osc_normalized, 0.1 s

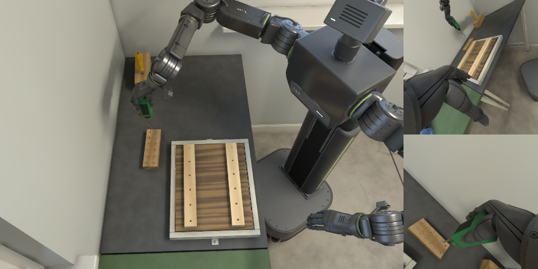R 596 -326 1051, 0 -2 -100, 91 -42 1, 36, tips 9 17 107, 20 65 109, 1 66 110, -15 64 105, -27 46 93. L 332 341 1018, 0 0 -100, -50 87 0, 81, tips 13 10 103, 18 -89 104, 3 -90 105, -11 -90 102, -24 -88 86. Base. Camera 808 406 1993, -29 -46 -84, -85 53 0

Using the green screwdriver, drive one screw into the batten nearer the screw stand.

[0.020, 0.145, -0.003, -0.001, 0.001, 0.022, 0.49, 0.000, 0.000, 0.000, 0.000, 0.000, 0.000, 0.000, 0.000, 0.000, 0.000, 0.000, 0.000, 0.000, 0.000, 0.000, 0.000, 0.000, 0.000, 0.000, 0.000, 0.000, -1.00, 0.000, 0.000, 0.000, 0.000, 0.000, 0.000, 0.000, 0.000, 0.000, 0.000, 0.000, 0.000, 0.000, 0.000, 0.000, 0.000, 0.000, 0.000]
